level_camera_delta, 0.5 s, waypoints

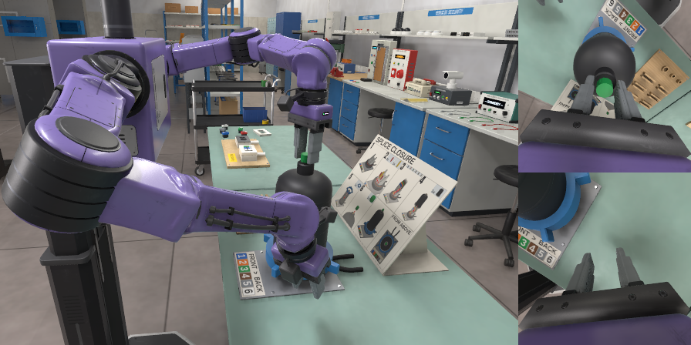R 109 469 565, 25 91 32, 79 -1 -61, 38. L 117 266 770, 0 100 0, -57 0 82, 35. Base. Camera 583, 1 38 93, 100 -2 0

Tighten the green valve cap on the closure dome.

R500500500 L500500499500362500500 B500500500
